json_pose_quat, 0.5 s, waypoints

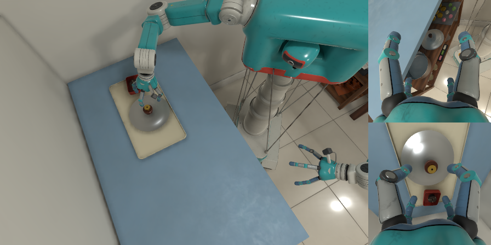R 309 -567 151, 11 -13 -98, -12 -99 12, 89, tips 0 -51 123, 51 0 123, 0 51 123, -51 0 123. L 438 94 68, -14 -78 -61, -95 -7 31, 126, tips 0 73 123, 73 0 123, 0 -73 123, -73 0 123. Base. Camera 749 -241 965, -39 -16 -91, -25 97 -6
{"right": {"position": [0.309, -0.567, 0.151], "rotation": [0.063, 0.994, -0.058, 0.061], "gripper": 0.089, "thumb": [0.000, -0.051, 0.123], "index": [0.051, 0.000, 0.123], "middle": [0.000, 0.051, 0.123], "ring": [-0.051, 0.000, 0.123]}, "left": {"position": [0.438, 0.094, 0.068], "rotation": [0.390, 0.701, -0.559, 0.210], "gripper": 0.126, "thumb": [0.000, 0.073, 0.123], "index": [0.073, 0.000, 0.123], "middle": [0.000, -0.073, 0.123], "ring": [-0.073, 0.000, 0.123]}, "base": [0.000, 0.000, 0.000]}

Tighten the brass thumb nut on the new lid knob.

{"right": {"position": [0.284, -0.541, 0.203], "rotation": [0.129, 0.984, 0.051, 0.107], "index": [0.052, 0.000, 0.123]}, "left": {"position": [0.438, 0.094, 0.067], "rotation": [0.389, 0.701, -0.559, 0.210]}}
